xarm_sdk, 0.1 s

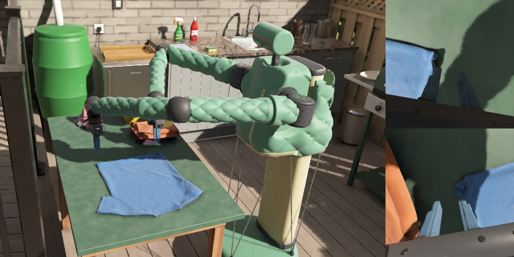R 575 -233 881, 0 18 -98, 0 98 18, 30. L 888 -233 882, 0 18 -98, 0 -98 -18, 30. Base. Camera 1232 1521 1856, -40 -81 -44, -91 41 7
right.set_servo_cartesian([574.9, -232.6, 881.4, 169.7, 0.2, -179.9])
right.set_gripper_position(228)
left.set_servo_cartesian([888.4, -232.8, 881.8, -169.7, 0.0, 0.0])
left.set_gripper_position(230)
base.move(0.0, 0.0, 0.0)

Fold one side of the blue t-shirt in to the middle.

right.set_servo_cartesian([574.7, -232.2, 882.7, 170.2, 0.1, -180.7])
left.set_servo_cartesian([887.7, -227.4, 886.0, -170.2, -0.1, 0.7])
